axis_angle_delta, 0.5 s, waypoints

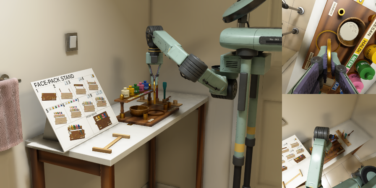R 549 129 989, 0 -1 -100, 92 39 0, 5. Base. Camera -208 1742 1324, 45 -87 -22, -89 -46 0

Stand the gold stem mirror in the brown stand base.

position: 0.1 8.5 0.0; rotation: 0.01 -0.01 -1.00 20.8; gripper: 0.0
base: 0.0 0.0 0.0
